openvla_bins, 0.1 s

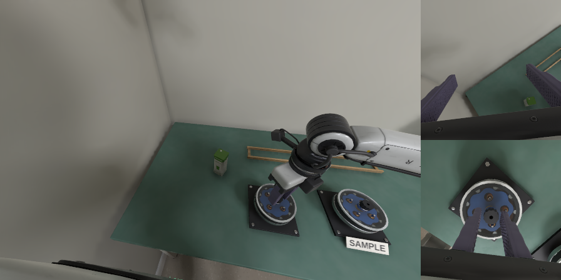R 210 176 431, 0 71 70, 92 -27 27, 35. L -99 -380 267, 40 18 90, 79 43 -44, 128. Base. Camera 516, 0 -72 -70

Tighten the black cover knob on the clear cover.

128 128 128 128 101 101 69 128 128 128 128 128 128 255 128 128 128
